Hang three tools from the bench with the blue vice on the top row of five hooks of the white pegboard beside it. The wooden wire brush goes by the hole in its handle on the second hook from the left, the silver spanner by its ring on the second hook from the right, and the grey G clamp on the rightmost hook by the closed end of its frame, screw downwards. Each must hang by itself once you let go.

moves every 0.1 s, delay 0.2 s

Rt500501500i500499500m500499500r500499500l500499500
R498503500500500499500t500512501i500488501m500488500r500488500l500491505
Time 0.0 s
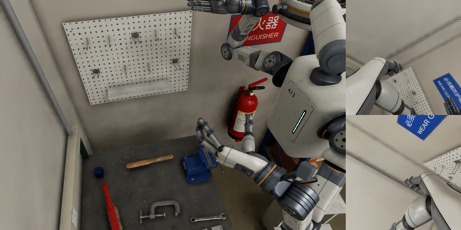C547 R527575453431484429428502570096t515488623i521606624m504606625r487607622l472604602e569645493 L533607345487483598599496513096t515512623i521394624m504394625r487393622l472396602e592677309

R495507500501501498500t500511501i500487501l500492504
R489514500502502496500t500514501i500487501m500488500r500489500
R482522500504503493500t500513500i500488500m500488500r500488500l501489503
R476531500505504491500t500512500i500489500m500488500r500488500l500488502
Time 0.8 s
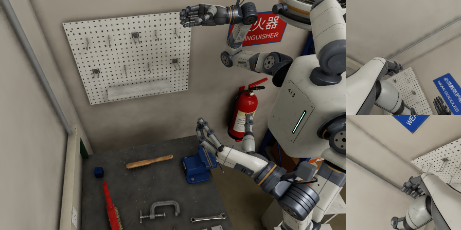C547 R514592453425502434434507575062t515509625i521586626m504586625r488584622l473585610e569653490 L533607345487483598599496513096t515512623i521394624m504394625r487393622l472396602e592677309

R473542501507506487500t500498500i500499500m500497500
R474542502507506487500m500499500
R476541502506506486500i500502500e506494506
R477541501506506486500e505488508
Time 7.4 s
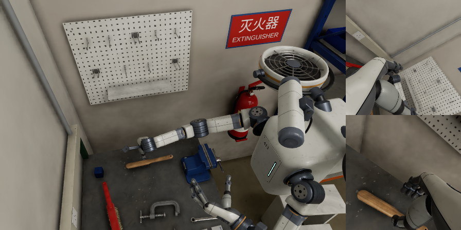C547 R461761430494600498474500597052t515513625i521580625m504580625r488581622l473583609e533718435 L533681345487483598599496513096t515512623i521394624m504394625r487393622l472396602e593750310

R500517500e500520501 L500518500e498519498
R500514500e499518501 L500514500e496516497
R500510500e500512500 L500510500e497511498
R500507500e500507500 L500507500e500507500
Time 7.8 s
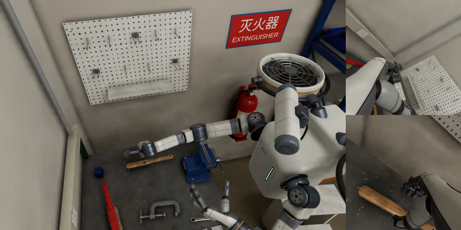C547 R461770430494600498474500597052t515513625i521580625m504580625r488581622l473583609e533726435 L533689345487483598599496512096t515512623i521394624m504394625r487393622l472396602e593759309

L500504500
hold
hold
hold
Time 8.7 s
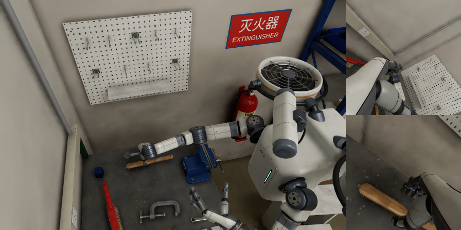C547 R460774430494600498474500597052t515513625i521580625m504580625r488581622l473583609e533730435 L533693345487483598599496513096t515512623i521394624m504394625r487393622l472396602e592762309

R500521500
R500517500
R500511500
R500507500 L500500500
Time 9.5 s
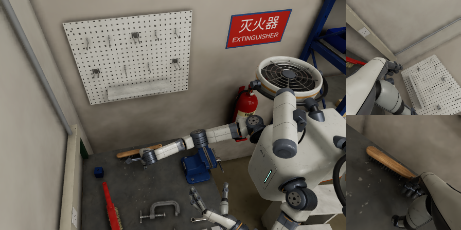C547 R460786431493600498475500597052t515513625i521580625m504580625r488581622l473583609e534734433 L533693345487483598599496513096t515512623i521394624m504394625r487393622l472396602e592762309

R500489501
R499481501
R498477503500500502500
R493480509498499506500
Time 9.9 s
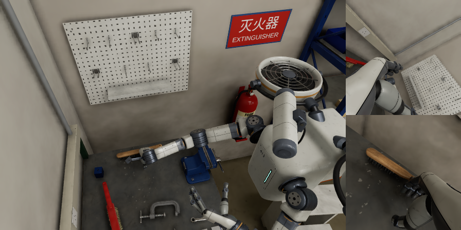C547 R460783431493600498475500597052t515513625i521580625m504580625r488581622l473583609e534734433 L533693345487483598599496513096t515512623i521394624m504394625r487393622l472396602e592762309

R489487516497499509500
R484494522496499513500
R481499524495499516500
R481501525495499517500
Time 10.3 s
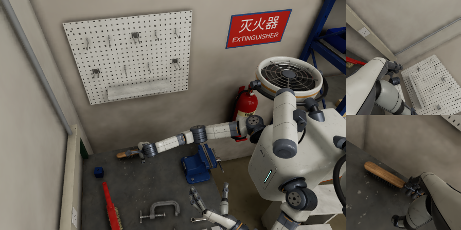C547 R457775434485599496474500597052t515513625i521580625m504580625r488581622l473583609e534733440 L533693345487483598599496513096t515512623i521394624m504394625r487393622l472396602e592762309

R481501525496498516500
R486501519497499512500
R491501512498500508500
R496500505499500504500
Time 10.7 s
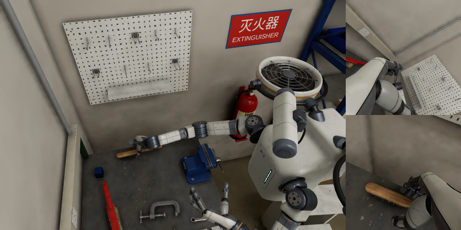C547 R449774444464593489472500596052t515513625i521580625m504580625r488581622l473583609e537737451 L533693345487483598599496513096t515512623i521394624m504394625r487393622l472396602e592762309

R499500501
hold
hold
R500504501500500501500
R499508502
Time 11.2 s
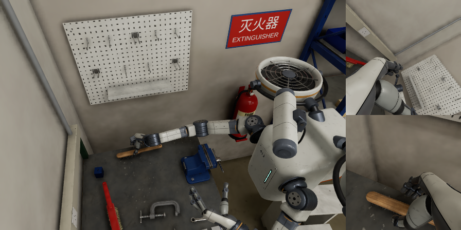C547 R445774448456589487472500596052t515513625i521580625m504580625r488581622l473583609e538738453 L533693345487483598599496513096t515512623i521394624m504394625r487393622l472396602e592762309

R499514503
R500517502
R500517501500501500500e500502499
R500514500
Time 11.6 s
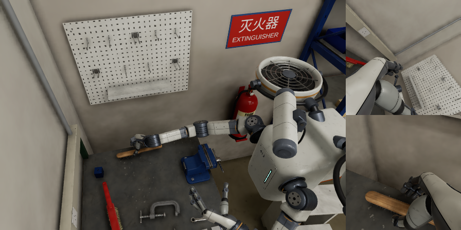C547 R445778449455588487472500596052t515513625i521580625m504580625r488581622l473583609e539739453 L533693345487483598599496513096t515512623i521394624m504394625r487393622l472396602e592762309

R500509500
R500506499
hold
R500501500
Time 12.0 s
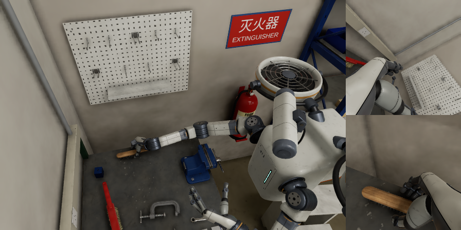C547 R445784449455588487472500596052t515513625i521580625m504580625r488581622l473583609e539741452 L533693345487483598599496513096t515512623i521394624m504394625r487393622l472396602e592762309

hold
hold
Rt500505500i500495500m500495500r500495500l500494500
hold
Rt500505500i500495500m500495500r500495500l500495500
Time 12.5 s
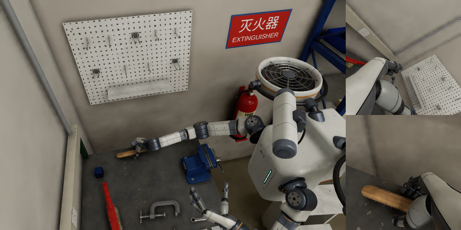C547 R445785449455588487472500596052t515513625i521580625m504580625r488581622l473583609e539741452 L533693345487483598599496513096t515512623i521394624m504394625r487393622l472396602e592762309

Rt500505500i500495500m500495500r500495500l500495500
Rt500504500i500495500m500495500r500495500l500495500
Rt500504500i500495500m500495500r500494500l500495500
Rt500505500i500495500m500495500r500494500l500495500
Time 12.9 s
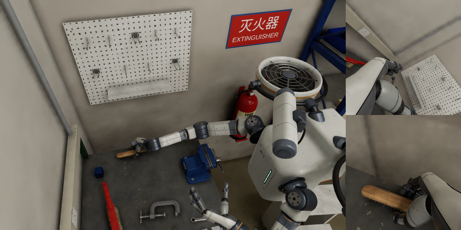C547 R445785449455588487472500596038t515520625i521573625m504573625r488574622l473575609e539741452 L533693345487483598599496513096t515512623i521394624m504394625r487393622l472396602e592762309

Rt500505500i500495500m500495500r500495500l500495500
Rt500505500i500495500m500495500r500494500l500495500
Rt500502500i500497500m500498500r500494500l500495500
Rt501511497i500495499m500498499r500496500
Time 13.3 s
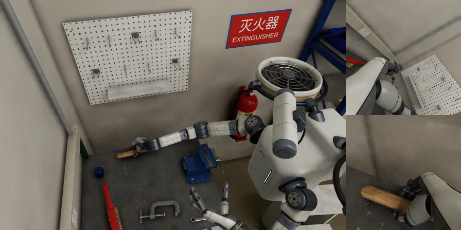C547 R445785449455588487472500596028t515525625i521568626m504568625r488567622l472568609e539741452 L533693345487483598599496513096t515512623i521394624m504394625r487393622l472396602e592762309

Rt502522493i500490497m500495498
R500499500t503530489i499486495m500493497r500495498
R500497500t502527490
R501494500500498500500t502527491i499483495m500491497l500498500
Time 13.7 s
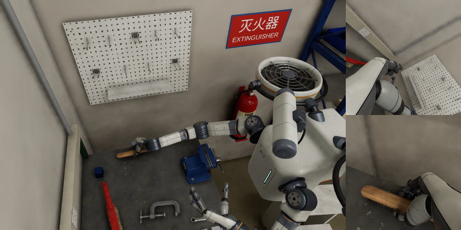C547 R445785449455588487472500596025t516527624i521567626m504567625r488564622l472564609e539741452 L533693345487483598599496513096t515512623i521394624m504394625r487393622l472396602e592762309

R503491500500495500500t501527491
R506491500500491500500
R509492500500487500500
R511495500500483500500
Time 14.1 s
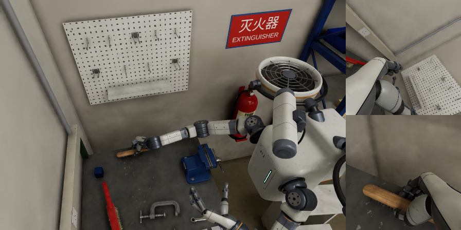C547 R446782449455588485467500595024t517528624i520567626m503566625r487562621l472563609e540741455 L533693345487483598599496513096t515512623i521394624m504394625r487393622l472396602e592762309

R512498500499481500500
R513499501499481500500t500527490r501497499
R513500501500481500500
R512500500500482500500
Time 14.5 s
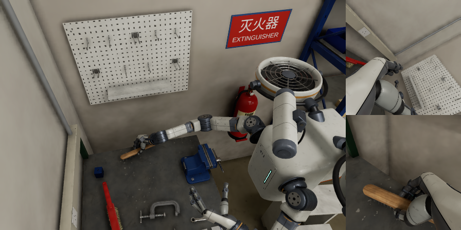C547 R451780449461588473444500583024t517528624i520567626m503566625r487562621l472562609e546742466 L533693345487483598599496513096t515512623i521394624m504394625r487393622l472396602e592762309

R512500500500482500500
R513499501500481500500
R513499501499481500500t499527490
R513500501499481500500
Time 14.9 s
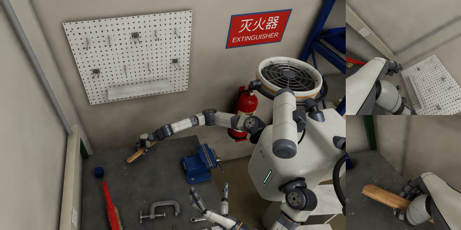C547 R456780448469588464423499564024t517528624i520567626m503566625r488562621l472562609e552741476 L533693345487483598599496513096t515512623i521394624m504394625r487393622l472396602e592762309

R513500501500482500500
R513500502500482499500
R511501501500484499500
R509504501500487500500
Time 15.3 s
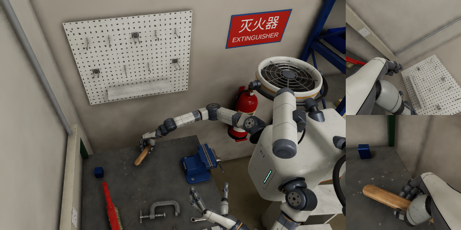C547 R462780448481588457408500540024t516528624i520567626m503566625r488562621l472562609e558737483 L533693345487483598599496513096t515512623i521394624m504394625r487393622l472396602e592762309

R506507501500492500500
R502508501500496500500t498527490m501491497r500497499
R501508500
R501505500
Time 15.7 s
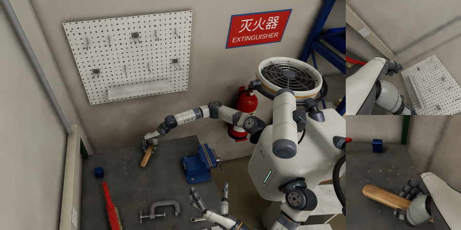C547 R466782449488588454403500525024t516528624i520567626m503566625r488562621l472562609e560736486 L533693345487483598599496513096t515512623i521394624m504394625r487393622l472396602e592762309

R500502500
hold
hold
hold
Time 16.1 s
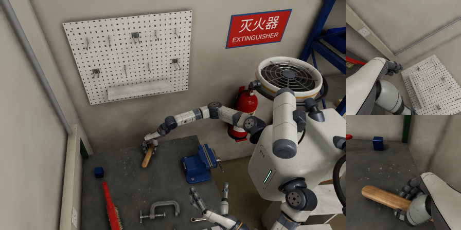C547 R466784449489588454403500524024t515528624i520567626m504567625r487563622l472562609e560737486 L533693345487483598599496513096t515512623i521394624m504394625r487393622l472396602e592762309

R500500500t500514496i500492497m500495498r500498499
Rt501500500i500499500m500499500r500499500
Rt500498500i500502500m500502500r500502500l500502500
Rt500497500i500505500m500505500r500505500l500505500
Rt500491500i500511500m500511500r500513500l500512501
Rt500486500i500513500m500512500r500515500l499516501
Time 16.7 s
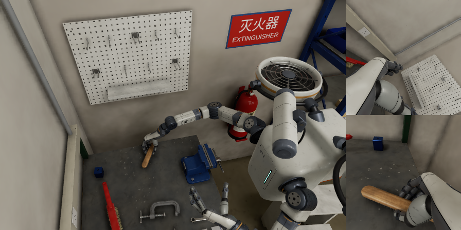C547 R466784449489588454403500524027t515525625i520567626m504567626r487564622l472563609e560737485 L533693345487483598599496513096t515512623i521394624m504394625r487393622l472396602e592762309

Rt500490500i500509500r500512500l500515500
Rt500496500i500503500
hold
hold
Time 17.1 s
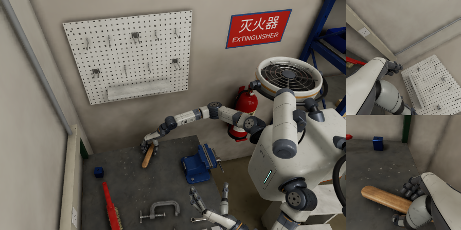C547 R466784449489588454403500524052t515513625i520580626m504580626r487579622l472579610e560737485 L533693345487483598599496513096t515512623i521394624m504394625r487393622l472396602e592762309

R500499500
R500496500e500495502
R500494499502500500500
R500493498506500499500
R500494498510500497500
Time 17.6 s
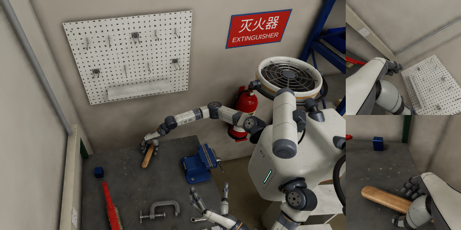C547 R466783449489588454403500524052t515513625i520580626m504581626r487581622l472583609e560736486 L533693345487483598599496513096t515512623i521394624m504394625r487393622l472396602e592762309

R500496498514500496500
R499497497516500496500
R499498498517500496500
R499499497517500496500
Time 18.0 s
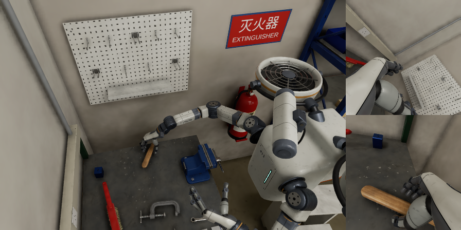C547 R466781449492594467403500524052t515513625i520580626m504581626r487581622l472583609e557735484 L533693345487483598599496513096t515512623i521394624m504394625r487393622l472396602e592762309

R499499497517500496500
R499499497518500495500
R499499498518500495500
R499500498517500496500
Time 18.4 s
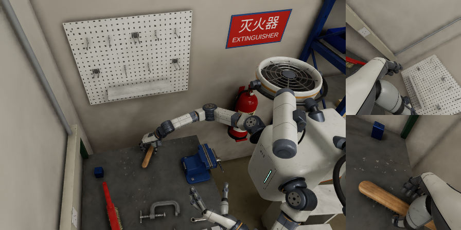C547 R466781449498600492403500524052t515513625i520580626m504581626r487581622l472583609e551735479 L533693345487483598599496513096t515512623i521394624m504394625r487393622l472396602e592762309

R499500497517499496500
R499500497518499496500
R499500497518500496500
R499500497517500496500
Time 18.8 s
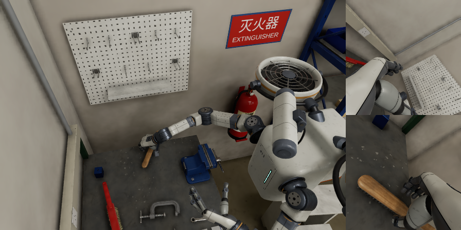C547 R466780448505598519403500524052t515513625i520580626m504581626r487581622l472583609e545735471 L533693345487483598599496513096t515512623i521394624m504394625r487393622l472396602e592762309

R499501497517500495500
R499501498517500495500
R500501498517500496500
R500501498517500496500
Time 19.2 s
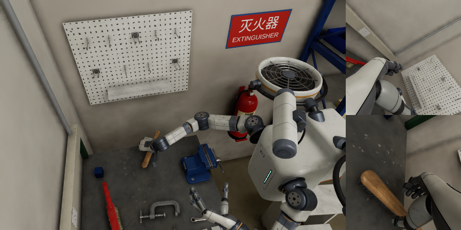C547 R466780448511589544403500524052t515513625i520580626m504581626r487581622l472583609e540734461 L533693345487483598599496513096t515512623i521394624m504394625r487393622l472396602e592762309

R499501498516500496500
R499501498514500497500
R500501498510499498500
R500500499505500499500
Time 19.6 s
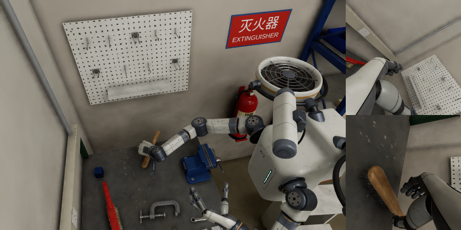C547 R466780448517574565403500525052t515513625i520580626m504581626r487581622l472583609e536735451 L533693345487483598599496513096t515512623i521394624m504394625r487393622l472396602e592762309

hold
hold
R501502499
R502505498
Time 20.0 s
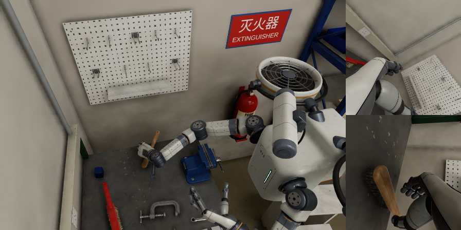C547 R466780448518567572403500525052t515513625i520580626m504581626r487581622l472583609e535735447 L533693345487483598599496513096t515512623i521394624m504394625r487393622l472396602e592762309

R502509497
R501512497
R501513498
R501512500
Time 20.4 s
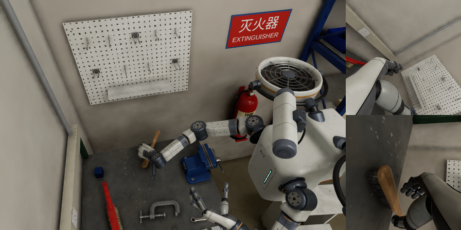C547 R466782447518567572403500525052t515513625i520580626m504581626r487581622l472583609e535736446 L533693345487483598599496513096t515512623i521394624m504394625r487393622l472396602e592762309

R500509500
R500505500
R500502500
hold
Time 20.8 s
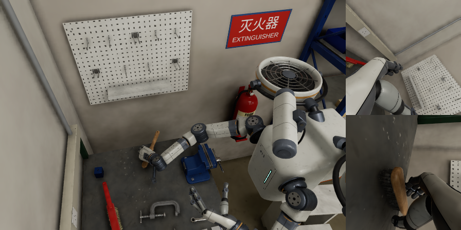C547 R467787447518567572403500525052t515513625i520580626m504581626r487581622l472583609e536738445 L533693345487483598599496513096t515512623i521394624m504394625r487393622l472396602e592762309

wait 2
Rt500507500i501495500m500495500r500495500l500496500
hold
Rt500506500i500495500m500495500r500495500l500496500
Rt500505500i500494500m500495500r500495500l500496500
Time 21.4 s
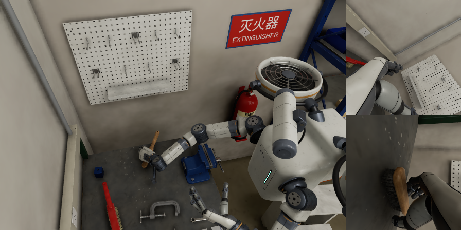C547 R467787447518567572403500525050t515514625i521579626m504580626r487580622l472582609e536738444 L533693345487483598599496513096t515512623i521394624m504394625r487393622l472396602e592762309

Rt500504500i500494500m500495500r500495500l500496500
Rt500505500i500494500m500494500r500495500l500496500
Rt500505500i500494500m500494500r500495500l500496500
Rt500505500i500494500m500494500r500495500l500496500
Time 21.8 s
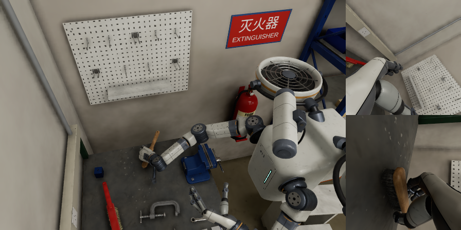C547 R467787447518567572403500525035t515522625i521571626m504573626r487573622l472576609e536738444 L533693345487483598599496513096t515512623i521394624m504394625r487393622l472396602e592762309

Rt500505500i500494500m500500499r500495500l500495500
Rt500506500i500494500r500495500l500495500
Rt500502499i500498499m500498499r500492500l501493500
Rt501514496i499492497m501494499l501492500
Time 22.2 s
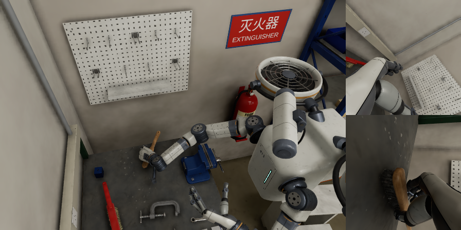C547 R467787447518567572403500525025t515526625i521565626m504567626r487568622l472572609e536738444 L533693345487483598599496513096t515512623i521394624m504394625r487393622l472396602e592762309

Rt503526490i499486494m501491498
Rt504535485i499481493m501490497
R500499499t503530488i499483494r501496498
R500498499t501522492i500486495m500492497e498495500
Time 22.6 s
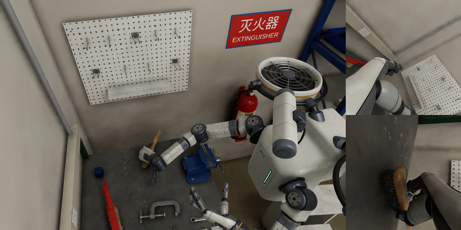C547 R467787447518567572403500525021t515529624i521563625m504567625r487560622l473562609e536738444 L533693345487483598599496513096t515512623i521394624m504394625r487393622l472396602e592762309

R500494500
R500490501
R500484500i499485495m500491497r500500501
R499479500
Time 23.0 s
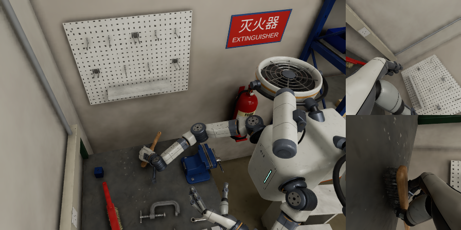C547 R467786447518567572403500525020t516530624i522564625m504567625r488557620l473561609e536737445 L533693345487483598599496513096t515512623i521394624m504394625r487393622l472396602e592762309

R500477500t502525490i498484494m500490496
R500478500t502528489i499482494m500489496r500503501
R500482500t503531486i499480492m500488495
R500488500
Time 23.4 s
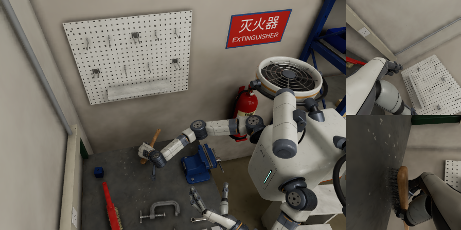C547 R467778447518567572403500524020t516531624i521564625m504567625r488556621l473561609e535734447 L533693345487483598599496513096t515512623i521394624m504394625r487393622l472396602e592762309

R500493500t503530487r500499500
Rm501487495
hold
Rr500501500
